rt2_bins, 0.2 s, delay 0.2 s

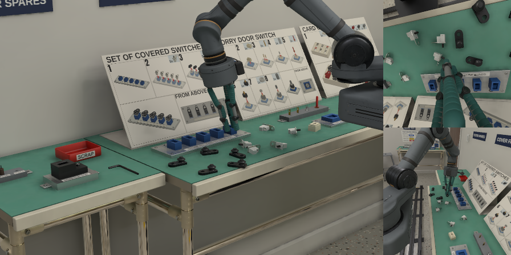R 397 338 72, -11 -21 -97, -54 83 -12, 16. Base. Camera -892 1603 601, 73 -63 -28, -66 -75 -2

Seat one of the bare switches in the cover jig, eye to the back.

0 127 127 124 128 128 128 223 128 128 128
